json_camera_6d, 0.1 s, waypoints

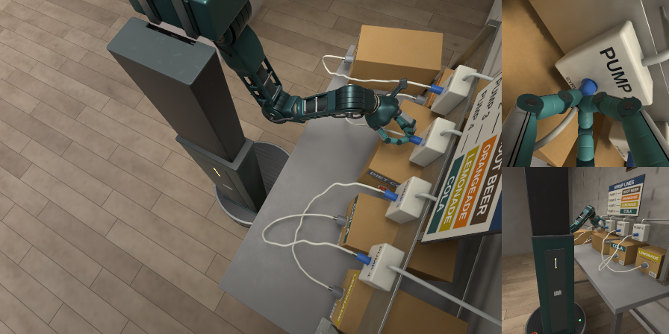R 458 -94 800, 81 54 23, -27 69 -67, 2, tips 0 -13 151, 1 0 145, -13 7 150. Base. Camera 1028, -11 -33 -94
{"arm": {"position": [0.458, -0.094, 0.800], "rotation": [0.522, -0.481, -0.705, -0.275, 0.687, -0.672], "gripper": 0.002, "thumb": [0.000, -0.013, 0.151], "index": [0.001, 0.000, 0.145], "middle": [-0.013, 0.007, 0.150]}, "base": [0.000, 0.000, 0.000]}

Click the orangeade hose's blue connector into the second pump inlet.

{"arm": {"position": [0.464, -0.090, 0.803], "rotation": [0.526, -0.481, -0.701, -0.273, 0.685, -0.676], "gripper": 0.002, "thumb": [0.000, -0.011, 0.150], "index": [0.006, 0.004, 0.150], "middle": [-0.007, 0.004, 0.149]}, "base": [0.000, 0.000, 0.000]}
